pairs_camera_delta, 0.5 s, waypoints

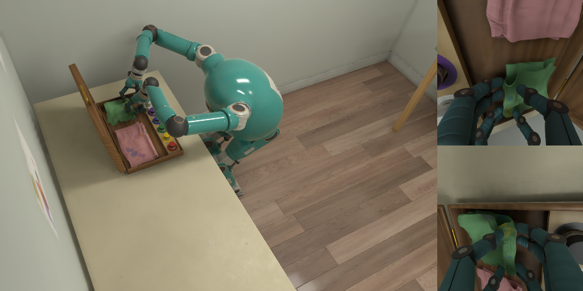R -475 -241 2090, -40 70 60, 79 -7 61, 20, tips 0 -19 145, 12 18 146, -12 18 146. L -439 -183 2045, -52 45 73, -80 6 -60, 20, tips 0 19 145, 12 -18 147, -12 -17 146. Base. Camera 1554, 8 -62 -78

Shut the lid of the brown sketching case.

R: position x=+5 y=-12 z=-12 grip=+2 thumb thumb_x=+0 thumb_y=-2 thumb_z=+0 index index_x=+0 index_y=+2 index_z=+0 middle middle_x=+0 middle_y=+1 middle_z=+0 | L: position x=+7 y=-9 z=-14 grip=+3 thumb thumb_x=+0 thumb_y=+1 thumb_z=+0 index index_x=+0 index_y=-1 index_z=+0 middle middle_x=+0 middle_y=-2 middle_z=+0 | base forward=+0 left=+0 turn_left=+0.0
